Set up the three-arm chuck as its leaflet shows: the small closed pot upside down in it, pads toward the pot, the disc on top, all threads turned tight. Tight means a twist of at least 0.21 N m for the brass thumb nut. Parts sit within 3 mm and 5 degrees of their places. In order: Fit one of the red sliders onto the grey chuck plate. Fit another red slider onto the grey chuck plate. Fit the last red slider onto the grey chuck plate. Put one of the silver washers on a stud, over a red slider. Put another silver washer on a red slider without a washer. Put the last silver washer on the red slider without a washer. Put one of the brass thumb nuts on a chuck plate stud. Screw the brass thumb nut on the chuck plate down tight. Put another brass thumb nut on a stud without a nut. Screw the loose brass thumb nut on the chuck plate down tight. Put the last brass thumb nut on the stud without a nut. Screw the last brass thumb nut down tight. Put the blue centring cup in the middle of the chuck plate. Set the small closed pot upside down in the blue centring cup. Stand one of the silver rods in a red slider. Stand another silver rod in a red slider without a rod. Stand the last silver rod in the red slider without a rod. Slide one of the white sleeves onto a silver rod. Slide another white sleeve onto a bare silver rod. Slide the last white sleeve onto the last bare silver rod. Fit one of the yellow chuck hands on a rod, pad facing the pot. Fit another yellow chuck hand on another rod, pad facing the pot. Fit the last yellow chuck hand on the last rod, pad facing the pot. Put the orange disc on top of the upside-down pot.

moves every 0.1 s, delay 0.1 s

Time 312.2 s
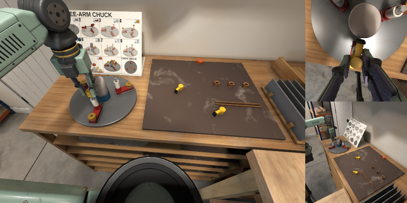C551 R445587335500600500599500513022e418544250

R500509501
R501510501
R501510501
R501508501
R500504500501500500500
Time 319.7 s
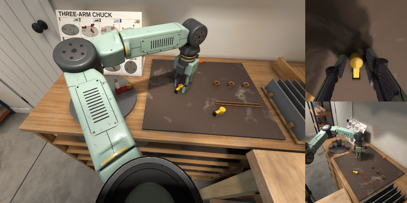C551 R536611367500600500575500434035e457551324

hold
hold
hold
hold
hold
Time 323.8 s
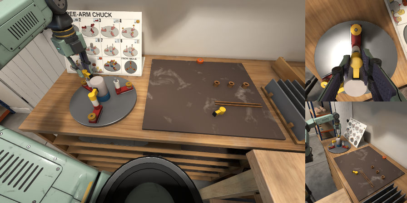C551 R431588363500600500555500583022e422542274

R501510499
R501510500
R501508500
hold
R500501500
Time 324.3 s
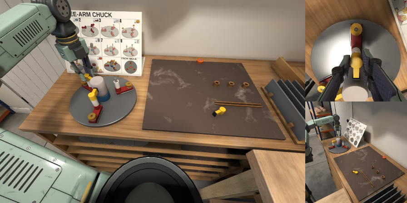C551 R431593363500600500555500583022e421544274

R500500500
hold
R500500500500500500511
hold
hold
hold
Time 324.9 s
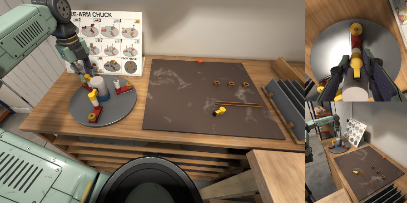C551 R431593362500600500555500583029e421545274

hold
hold
R500488500
R502475499500501500505
R512467497500503500500
R524467495500506500500
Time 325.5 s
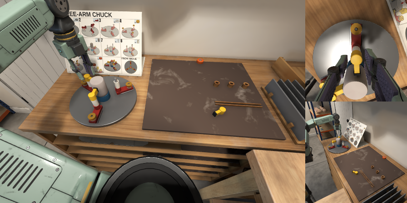C551 R432588362500600500555500583034e422542274

R538480492500510500500
R548496490500515500500
R552505489500518500500
R554507489500519500500
R553508488499519500500
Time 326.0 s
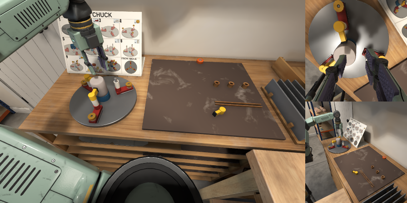C551 R453579358500600500572500569039e425537274

R553508488499520499500
R553507489500521499500
R552507489500521499500e505505520
R552507489499522499500
R554507489499523499500
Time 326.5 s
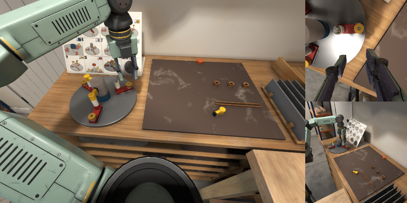C551 R481583352499600500593501537039e427538282

R553507489500522499500
R553507488500522499500
R552507489500522499500
R553507489500523499500e522511538
R552506489500522500500e525519543
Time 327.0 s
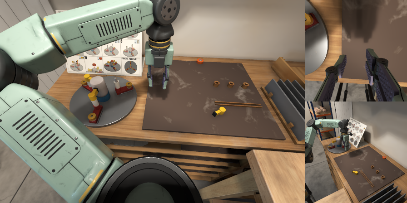C551 R511587346500600500600500495039e436538297

R552506489500521500500e530513540
R553507489500522499500
R552507489500521499500
R553507488500521499500
R553507489500520500500
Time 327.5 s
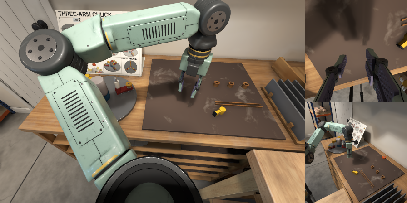C551 R539591340500600500590500456039e453543318

R552506489500519500500
R552507489500518499500
R548510490500516499500
R543513491500514499500
R528516494500509499500
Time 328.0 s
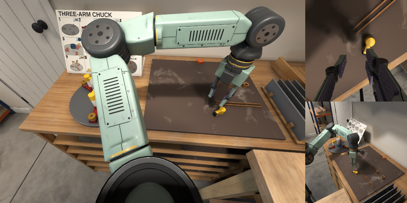C551 R567595334499600500569500427039e478543331

R513516497500505499500
R505510499
R501504500
hold
hold
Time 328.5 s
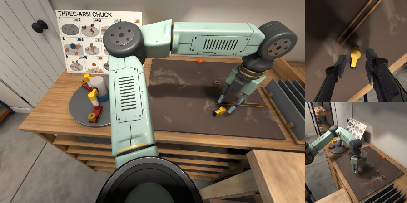C551 R576601332500600500561500421039e485546334

R499506501
R499513501500499500500
R500518500
R500518500e500511504
R500515500
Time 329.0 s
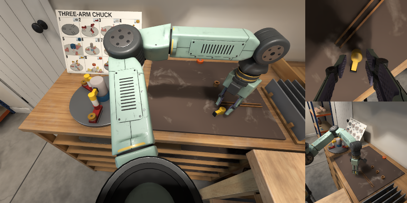C551 R575606333500600500562500422039e485548334

R500510500
R500505500
R500502500
hold
R500500500500500500476
